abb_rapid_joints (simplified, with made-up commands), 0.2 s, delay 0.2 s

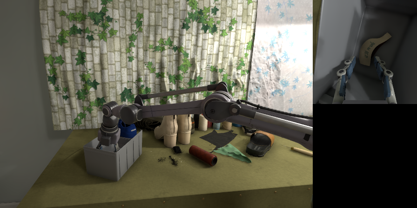R joints -6 82 104 -7 75 65, 747 56 50, 26 -9 -96, -83 -54 -18, 54. Camera 140 513 477, 59 -77 -26, -79 -61 1
MoveAbsJ [-6.4,81.8,103.5,-7.0,75.5,65.3], v10, fine, tool0;
g_MoveTo 53.5;

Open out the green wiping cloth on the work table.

MoveAbsJ [-6.4,79.0,102.1,-6.9,75.5,65.3], v60, fine, tool0;
